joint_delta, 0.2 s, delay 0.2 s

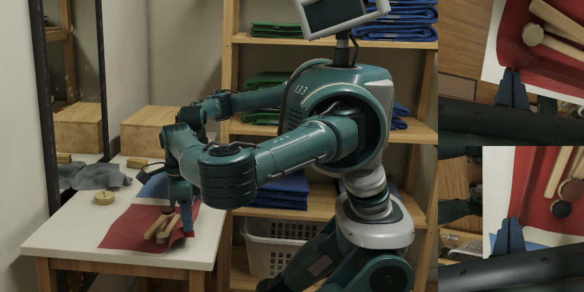R joints 75 13 -82 102 83 -98 -23, 362 13 58, -11 -2 -99, 93 35 -10, 1. L joints 84 53 -92 120 -90 88 -109, 362 196 58, -12 -1 -99, 8 -100 0, 2. Torso joints 333. Base. Camera 191 1116 542, 11 -95 -30, -99 -12 2

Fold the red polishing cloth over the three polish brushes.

R511484521396549476418499 L509456512389560543433498
